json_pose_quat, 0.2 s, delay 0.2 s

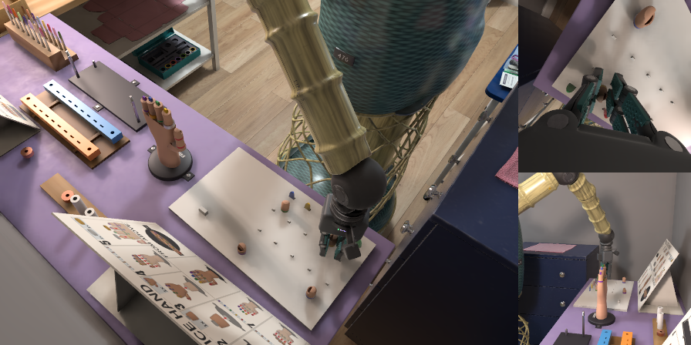R 579 267 872, 0 0 -100, 46 -89 0, 18. Camera 952 375 1628, -44 -37 -82, -67 74 2
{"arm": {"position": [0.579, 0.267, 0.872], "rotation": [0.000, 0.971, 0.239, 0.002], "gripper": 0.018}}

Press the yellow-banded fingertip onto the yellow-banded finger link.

{"arm": {"position": [0.586, 0.221, 0.931], "rotation": [0.001, 0.991, 0.131, 0.001], "gripper": 0.000}}
